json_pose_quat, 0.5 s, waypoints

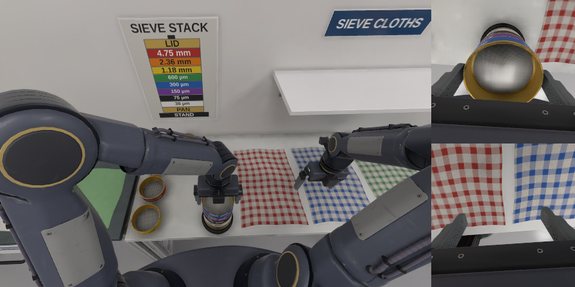R 329 -391 133, 0 0 -100, -8 -100 0, 110. L 302 -46 161, 0 0 -100, -9 -100 0, 110. Base. Head -6 50. Camera 49 -10 750, 64 -7 -77, -11 -99 0
{"right": {"position": [0.329, -0.391, 0.133], "rotation": [0.000, -0.999, 0.042, -0.001], "gripper": 0.110}, "left": {"position": [0.302, -0.046, 0.161], "rotation": [0.001, 0.999, -0.043, 0.001], "gripper": 0.110}, "base": [0.000, 0.000, 0.000], "head": [-0.113, 0.873]}

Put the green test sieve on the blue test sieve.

{"right": {"position": [0.329, -0.391, 0.132]}, "left": {"position": [0.347, -0.032, 0.209]}}
